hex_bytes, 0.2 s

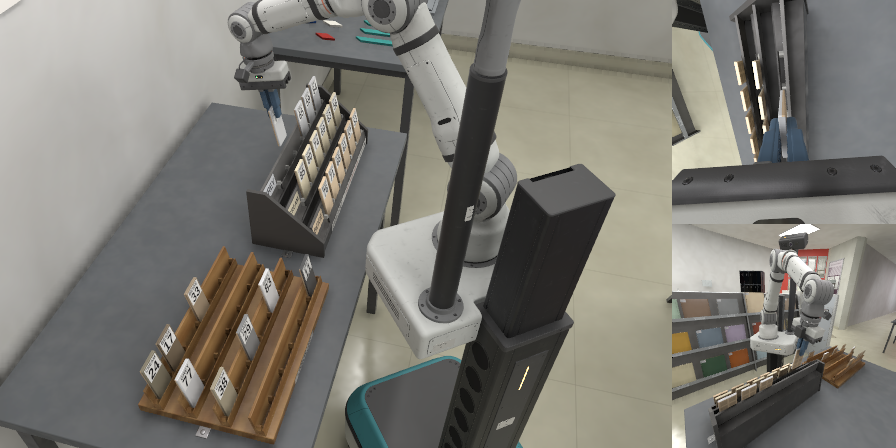R -138 828 1249, 20 98 -5, -95 20 24, 6. Base. Camera 1113, 1 69 72, 100 -1 0

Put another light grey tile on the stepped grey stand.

5D07F8847800800800FF6800800800
